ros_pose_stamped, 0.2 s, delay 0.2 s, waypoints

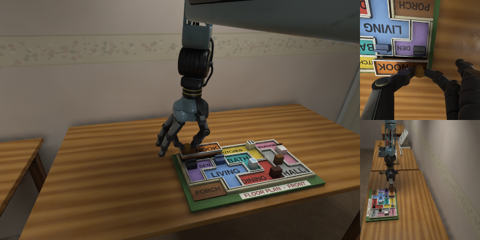R 559 99 87, 0 5 -100, 2 100 5, 21, tips 0 -24 175, 30 95 176, 0 20 178, -30 95 176. Camera -4 286 491, 85 -24 -47, -27 -96 1
pose: {position: {x: 0.5595, y: 0.0989, z: 0.0866}, orientation: {x: -0.008, y: -1.000, z: -0.024, w: 0.000}}
gripper: {position: 0.0210}
thumb: {thumb_x: 0.0000, thumb_y: -0.0238, thumb_z: 0.1753}
index: {index_x: 0.0303, index_y: 0.0949, index_z: 0.1764}
middle: {middle_x: 0.0000, middle_y: 0.0205, middle_z: 0.1776}
ring: {ring_x: -0.0303, ring_y: 0.0951, ring_z: 0.1764}

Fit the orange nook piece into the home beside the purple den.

pose: {position: {x: 0.5584, y: 0.0971, z: 0.0816}, orientation: {x: -0.013, y: -1.000, z: -0.023, w: -0.001}}
gripper: {position: 0.0068}
thumb: {thumb_x: 0.0000, thumb_y: -0.0126, thumb_z: 0.1716}
index: {index_x: 0.0303, index_y: 0.0946, index_z: 0.1766}
middle: {middle_x: 0.0000, middle_y: 0.0037, middle_z: 0.1717}
ring: {ring_x: -0.0303, ring_y: 0.0958, ring_z: 0.1761}
